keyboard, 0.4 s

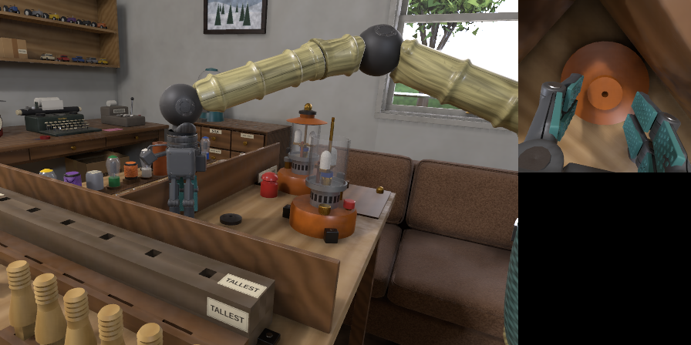R -151 293 712, 2 100 1, -7 -1 100, 61. Camera 358, 1 27 96, 100 -5 0

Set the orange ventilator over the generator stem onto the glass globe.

> a1 f7 s1
